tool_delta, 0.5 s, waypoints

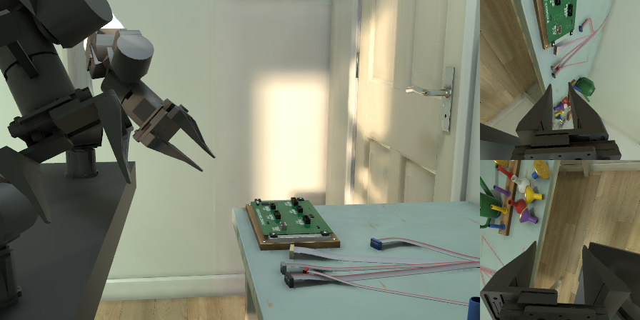R -139 134 492, 46 83 -32, -89 41 -22, 75. L -61 198 927, 72 61 -33, 67 -73 13, 27. Camera 348, 0 21 98, 100 0 0

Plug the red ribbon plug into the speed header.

R500500500 L468509575504512435500
